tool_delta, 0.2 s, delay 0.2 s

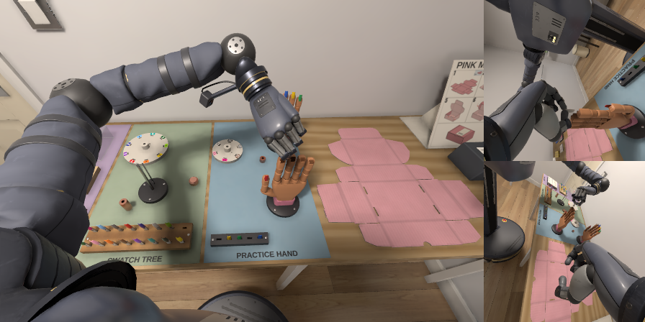R 514 276 159, 0 100 0, -92 0 40, 14, tips 17 26 106, 17 67 108, 7 44 74, -10 40 66, -21 39 59. L 99 318 290, 57 82 -9, -9 17 98, 0, tips 18 -37 106, 19 -52 108, 7 -43 71, -10 -40 64, -21 -39 58. Base. Head 19 50. Camera 553, 0 77 64, 100 0 0

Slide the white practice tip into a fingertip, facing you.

R500500501t500500500i500500500m500500499l500500500 L507501510505501507501t500500500i500501499m500500501r500500500l500500500 B500500500 E500500
